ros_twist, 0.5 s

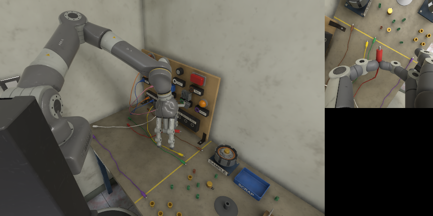R 241 -421 238, -11 -20 -97, -89 45 1, 0, tips 0 -13 158, 30 95 176, 0 10 160, -30 95 176. Base. Camera -367 -329 798, 82 -6 -58, -7 -100 0

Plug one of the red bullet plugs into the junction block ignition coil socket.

twist: {linear: {x: 0.139, y: 0.057, z: 0.081}, angular: {x: -0.07, y: -0.11, z: 0.69}}
gripper: {position: 0.000}
thumb: {thumb_x: 0.000, thumb_y: 0.000, thumb_z: 0.000}
index: {index_x: 0.000, index_y: 0.000, index_z: 0.000}
middle: {middle_x: 0.000, middle_y: 0.000, middle_z: 0.000}
ring: {ring_x: 0.000, ring_y: 0.000, ring_z: 0.000}
cmd_vel: {linear: {x: 0.000, y: 0.000}, angular: {z: 0.000}}
